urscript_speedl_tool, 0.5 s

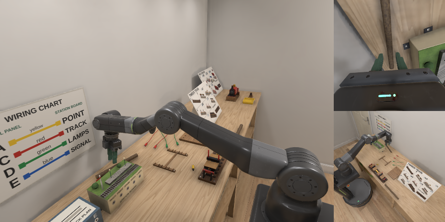R -318 590 824, -11 99 -12, 70 0 -71, 35. Base. Camera 651, -2 38 93, 100 6 0

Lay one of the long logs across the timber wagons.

speedl(in_tool([0.003, 0.000, 0.008, 0.00, -0.01, 0.00]), a=5)
rq_move(173)
set_base([0.000, 0.000, 0.000])
